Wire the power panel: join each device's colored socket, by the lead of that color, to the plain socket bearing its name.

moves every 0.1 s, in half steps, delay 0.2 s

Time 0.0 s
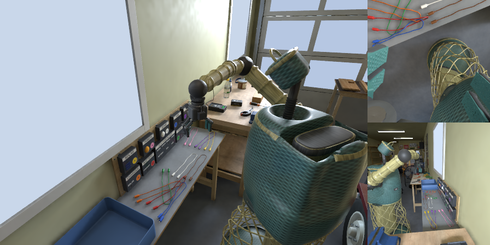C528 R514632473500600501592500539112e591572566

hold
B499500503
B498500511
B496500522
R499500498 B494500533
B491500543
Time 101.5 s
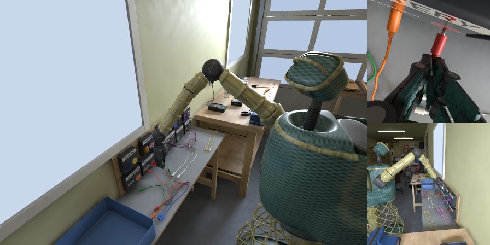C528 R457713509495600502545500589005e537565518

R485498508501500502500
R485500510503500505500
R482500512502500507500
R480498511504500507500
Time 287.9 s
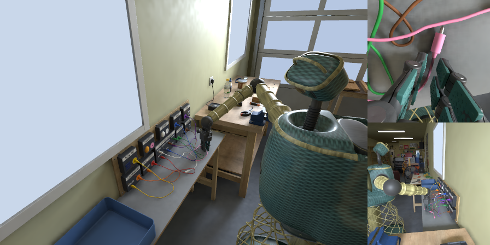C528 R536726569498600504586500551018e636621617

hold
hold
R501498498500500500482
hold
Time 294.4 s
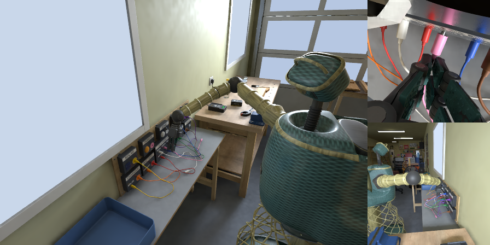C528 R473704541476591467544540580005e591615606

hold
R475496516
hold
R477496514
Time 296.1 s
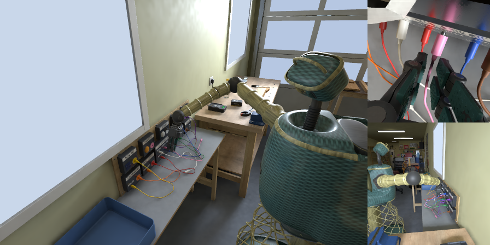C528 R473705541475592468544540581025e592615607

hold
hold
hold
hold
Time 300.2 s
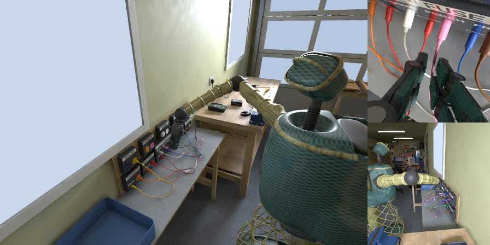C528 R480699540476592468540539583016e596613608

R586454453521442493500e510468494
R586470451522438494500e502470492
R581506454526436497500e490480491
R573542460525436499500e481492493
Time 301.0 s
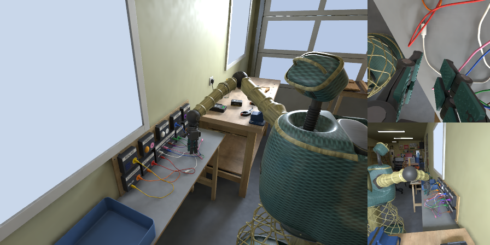C528 R511699524497599490464508593030e599605607

R513556489505482504500e478516496
R505534495e488514499
R500516500
R500504500500500500500
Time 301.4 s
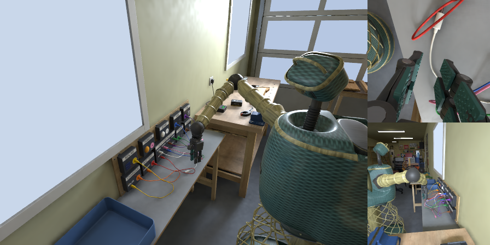C528 R515714521496600497445500584030e592609605

hold
hold
R501516496500502500492
R502534492500506500490
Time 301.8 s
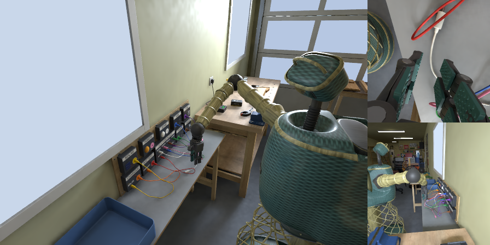C528 R515715521496600497445500584030e591610605

R498542491
R492538492
R483528487e470514490
R474518480e464512486
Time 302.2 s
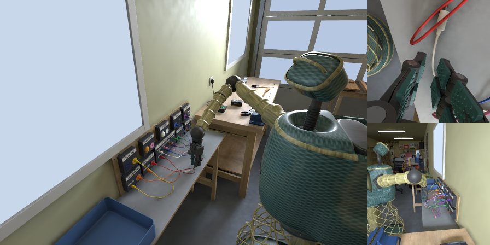C528 R515722520496600497447500585020e588612604

R472508480
R474502482
R484500489
hold
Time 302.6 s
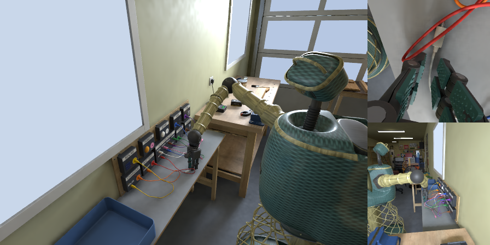C528 R510725516496600497447500585020e581614601

hold
hold
R500502500
R502506501502498499497
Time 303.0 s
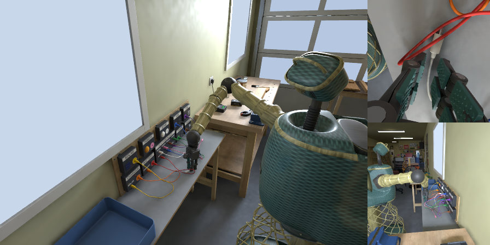C528 R508725516496600497447500585020e579614600

R502512501
R500514500500500500500
R498510499
hold
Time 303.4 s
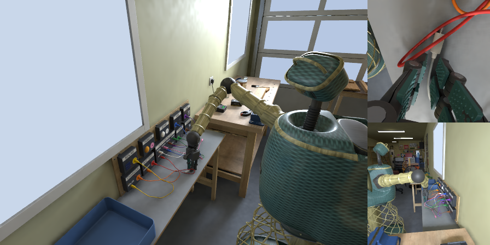C528 R509727516496600498447500585017e578614600

hold
R500502500500500500483
hold
hold
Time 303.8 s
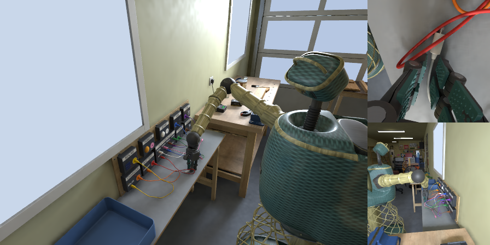C528 R509728516496600498447500585017e577614600

hold
hold
hold
hold
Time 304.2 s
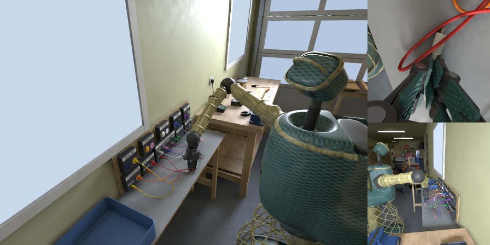C528 R509728516496600498447500585004e577614600

R509498505
R519494514500502500500
R534482528499506502500e555500528
R543468539499510502500e575498535
R529440537500518500500e571484528
R509414527501526498500e554468515
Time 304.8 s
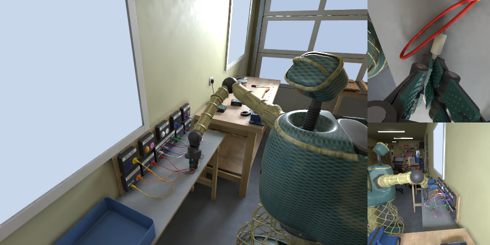C528 R512726519496600498448500586004e583614603

R495400511501532498500e535458501
R490396497501534498500e522456496
R488396490501534498500e510452488
R485394488501532498500e508450488
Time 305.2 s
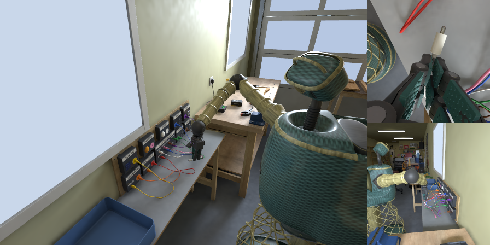C528 R516710525495600498464500593004e596609607

R485396488501532498500e506450485
R482396489500532500500e507448483
R481398493500532500500e505452483
R479396494500530500500e505454483
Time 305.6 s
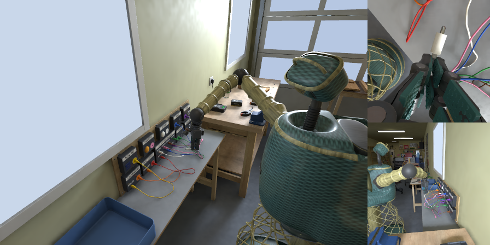C528 R513687523495600499489500599004e599598604

R476398496501530498500e501454480
R476398497501530498500e500452477
R468406510500534500500e500458479
R462422525502536501500e500466484
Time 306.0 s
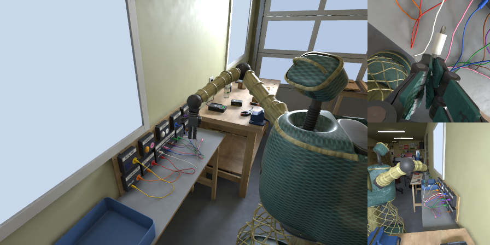C528 R509665522495600500512500599004e600588601

R460472547500534500500
R462526562500530500500
R462560568500522500500
R465574565502514501500e488536513
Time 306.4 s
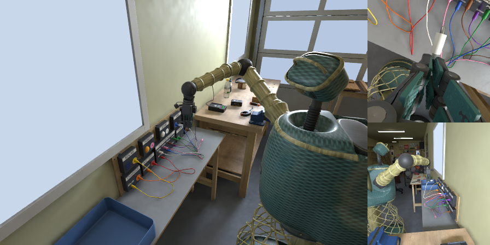C528 R502650527496600502537500593004e601582598

R464580556502508501500e484542514
R461582550e480540511
R459574545
R458558538
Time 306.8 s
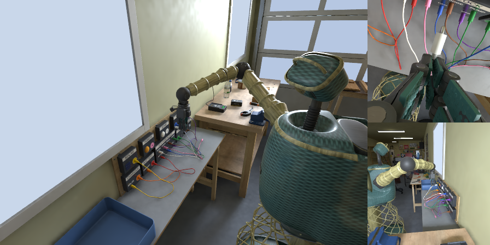C528 R494664541496600502548500588004e598589600

R466536524
R478518513
R490506506
R498502501
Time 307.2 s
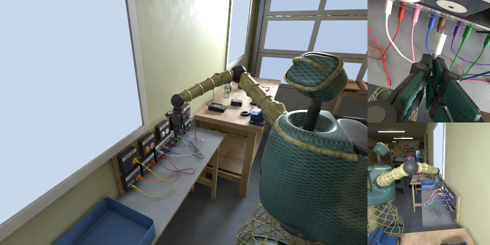C528 R485677549496600502548500588004e593593600

hold
hold
hold
hold
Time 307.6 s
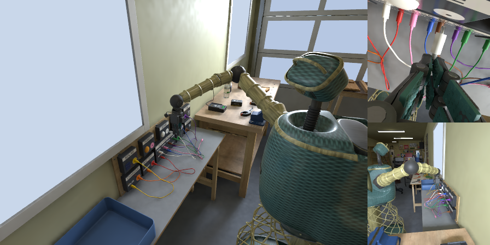C528 R484677550496600502548500588004e592594600

R493500502497500495500
R486502505496500493500
R484502506
R486500506e490508499
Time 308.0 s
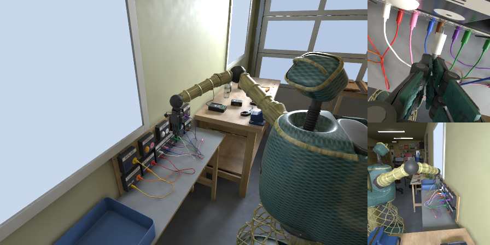C528 R484677550497600502548500588004e591594600

R490498506
R493498504
R488498505
R486498506
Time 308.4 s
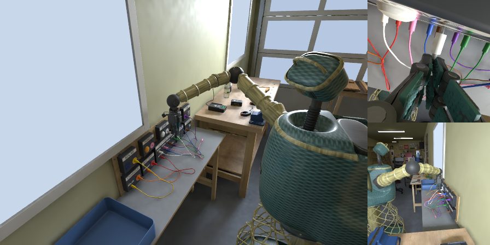C528 R481678552500600500548500588004e588595599

hold
hold
R495500503501500502500
R502500499
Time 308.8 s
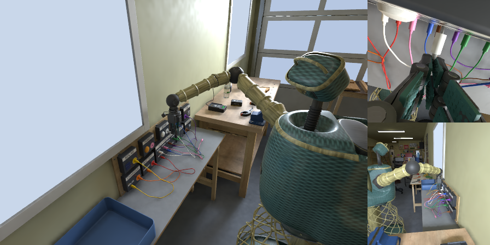C528 R481678552501600500548500588004e588595599

R505498497
R505496497501500502500
R502496499
R498498499
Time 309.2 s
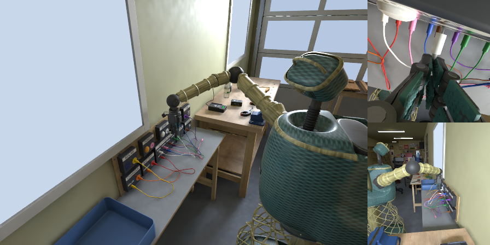C528 R481678552500600500548500588004e589594599

R493500502
R493500504
R493498504
R491498504
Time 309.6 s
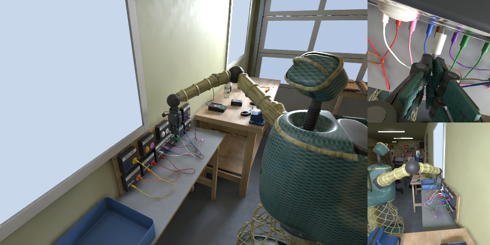C528 R481677552499600501548500588004e589594599

hold
hold
hold
R490498506501500504500
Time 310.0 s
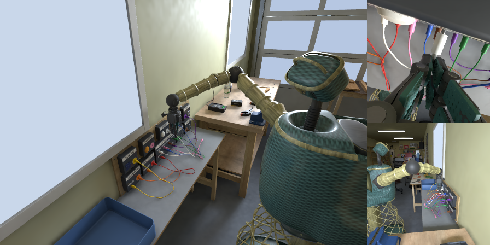C528 R480677552500600500548500588004e588594598

R485498508503500505500
R483498510
R483498510504502507500
Re503504503
R487498509
